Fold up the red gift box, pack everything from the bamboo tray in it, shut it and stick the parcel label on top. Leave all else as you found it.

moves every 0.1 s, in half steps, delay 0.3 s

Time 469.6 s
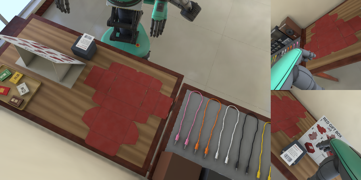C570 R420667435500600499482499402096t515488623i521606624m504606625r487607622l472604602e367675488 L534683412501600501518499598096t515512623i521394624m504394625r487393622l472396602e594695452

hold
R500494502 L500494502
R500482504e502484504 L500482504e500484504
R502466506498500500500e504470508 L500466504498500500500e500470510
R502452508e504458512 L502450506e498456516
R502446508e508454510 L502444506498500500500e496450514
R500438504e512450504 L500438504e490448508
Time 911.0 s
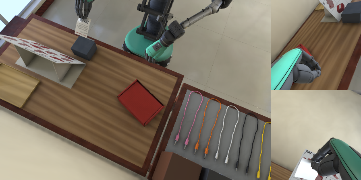C570 R435687430488541410483410461000t514540624i520550625m504553624r487553621l472549609e443684567 L529699373499599512584495553000t516455624i521446625m504452624r487449621l473447609e617647430

B508515494
B512524490
B517533486
B520541483
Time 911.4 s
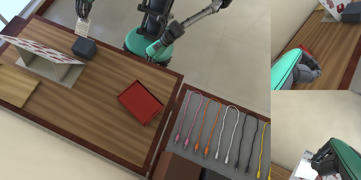C570 R435687430488541410482409461000t514540624i520550625m504553624r487553621l472549609e444684567 L529699372499599511585495553000t516455624i521446625m504452624r487449621l473447609e617647429

B525547480
B528553477
B531558475
B532563474
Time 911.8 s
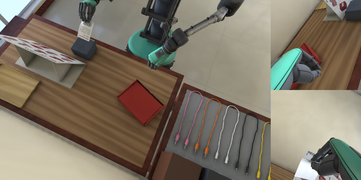C570 R441687423484541410481410462000t514540624i520550625m504553624r487553621l472549609e453684560 L533699361500599511587495549000t516455624i521446625m504452624r487449621l473447609e622647417

B534565473
B535567472
B536567471
B535567471
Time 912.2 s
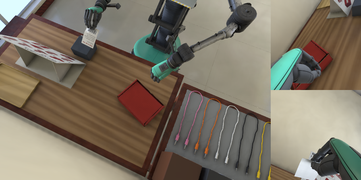C570 R449687410478541412478410463000t514540624i520550625m504553624r488553621l472549609e471684547 L537699342500599512590495543000t516455624i521446625m504452624r487449621l473447609e629647393

B534565472
B533563474
B531558476
B528553478
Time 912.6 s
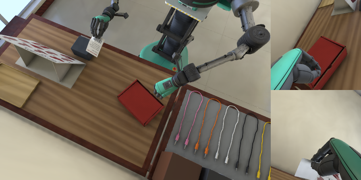C570 R458687395471541414475410465000t514540624i520550625m504553624r487553621l472549609e490684530 L540699320501599512593495536000t516455624i521446625m504452624r487449621l473447609e636647363

B524547480
B520541483
B516532486
B512524490
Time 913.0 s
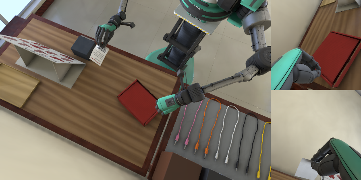C570 R464687381465541416473410467000t514540624i520550625m504553624r488553621l472549609e506684513 L541699301502599512595495530000t516455624i521446625m504452624r487449621l473447609e640647337

B508516493
hold
hold
hold
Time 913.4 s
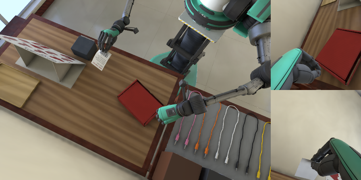C570 R467687374462541417472410468000t514540624i520550625m504553624r487553621l472549609e514684504 L541699291502599512596495526000t516455624i521446625m504452624r487449621l473447609e641647322

hold
hold
hold
R533504467500502500500 L494500498
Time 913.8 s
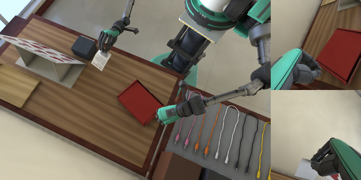C570 R467687374462541417472410468000t514540624i520550625m504553624r487553621l472549609e516684502 L541699291502599511596495526000t516455624i521446625m504452624r487449621l473447609e642647320

R566508436e501540454 L486500500
R590512416500504500500e502550434 L482500498
R590512414e504550428 L484502496
R590512414500504500500e514554422 L484502496500502500500
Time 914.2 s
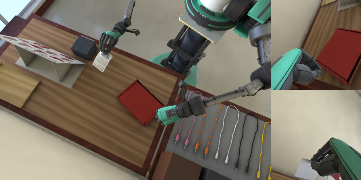C570 R469687372462541417472410468000t514540624i520550625m504553624r487553621l472549609e516685501 L541699291502599511596495526000t516455624i521446625m504452624r487449621l473447609e641647320

R588512416500504500500e520554417 L484502498
R588510418500504500500e528550413 L482500496
R586512418500504502500e534546411 L482502498
R584512418500504502500e540542411 L482502498
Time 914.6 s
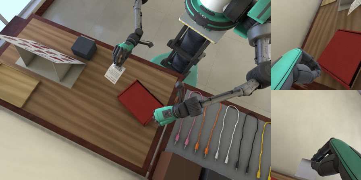C570 R486690355460541418471410469000t514540624i520550625m504553624r487553621l472549609e517696487 L537700290503599512597495526000t516455624i521446625m504452624r487449621l473447609e637648321

R578518420e544534413 L480504499
R568526428500502500500e542528423 L476508501
R554532437500502500500e540518435 L470510505
R539540451e533514449 L466516509
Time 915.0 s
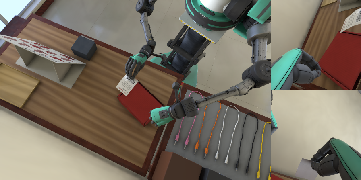C570 R505692336456541420470409470000t514540624i520550625m504553624r487553621l472549609e524705469 L533700290503599511597495525000t516455624i521446625m504452624r487449621l473447609e633648322

R527542463e525508463 L462516513
R517548480 L464520515
R514544492 L466518517
R512544504 L470520517
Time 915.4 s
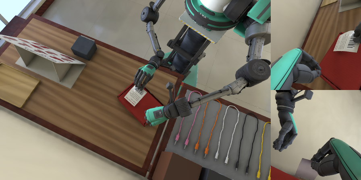C570 R515699324455541420470409470000t514540624i520550625m504553624r487553621l472549609e532709456 L527703291503599512597495525000t516455624i521446625m504452624r487449621l473447609e627649324

R510538510 L474518517
R506526510 L484510512
hold
hold
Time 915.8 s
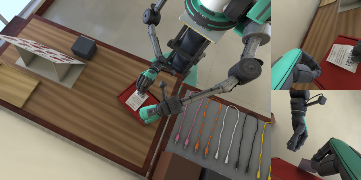C570 R518707322455541420470409470000t514540624i520550625m504553624r487553621l472549609e535711453 L521706293503599512597494525000t516455624i521446625m504452624r487449621l473447609e620651326

hold
hold
R502500500500502500500 L484502514
R502500500500504500500 L469506529
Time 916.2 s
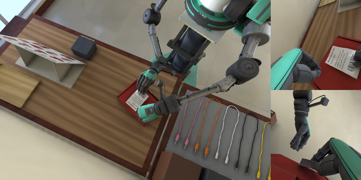C570 R519711324456541420470409470000t514540624i520550625m504553624r487553621l472549609e535711454 L519708295503599511597495525000t516455624i521446625m504452624r487449621l473447609e618652327

R504500500500506500500 L457510539500502500500
R502500502500506500500 L459510537
R504500502500506500500 L459510535
R504500500500504500500 L463510533
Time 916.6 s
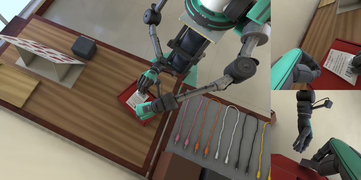C570 R519711324454541421470409471000t514540624i520550625m504553624r487553621l472549609e536712454 L515708298503599511597495525000t516455624i521446625m504452624r487449621l473447609e616652328

R502500500500504500500 L467514529
R502502500500504500500 L473518523
L480524515
R502500500 L488528508
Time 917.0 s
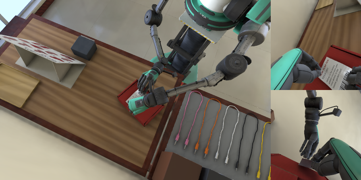C570 R519711324452541423469409472000t514540624i520550625m504553624r487553621l472549609e538712453 L508710304503599511597494524000t516455624i521446625m504452624r487449621l473447609e609653333

L494534504
L498532500
L500522500
Rm500499500
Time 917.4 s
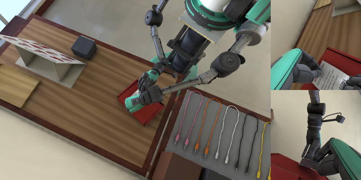C570 R519711324450541423468409472000t514540624i520550625m504553624r487553621l472549609e539712452 L504716308503599511597494524000t516455624i521446625m504452624r487449621l473447609e604656337

hold
hold
Rt501508498i500494498m500500499
Rt501500500i500501500m500500499
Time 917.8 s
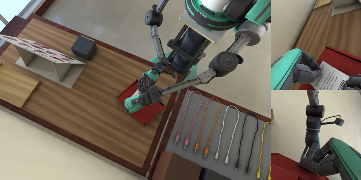C570 R519711324450541423468409472000t514540624i520550625m504552624r487553621l472549609e539712452 L503718308502599511597495524000t516456624i521447625m504452624r487449621l473447609e603658338

R502496500t500499500m500501500r500501500l500501500
Rt500498499i500502500m500502500r500502500l500502500
R500498500t500499499i500505501m500503500r500503500l500503500
Rt501499499i500509502m500504500r500504500l500504500
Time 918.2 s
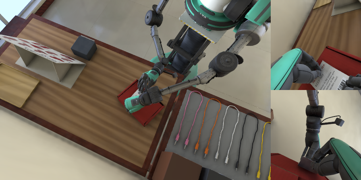C570 R519711324450541423468409473000t514539624i520550626m504552624r488553621l472549609e539712452 L503718308502599511597495524000t516456624i521447625m504452624r487449621l473447609e603658338

Rt501493500i500516501m500509501r500509500l500510500
Rt501488500i500517500m500511501r500510501l500513500
Rt501488500i501511499m500509501r500509501l500511500
Rt501491500i501506499l500509500
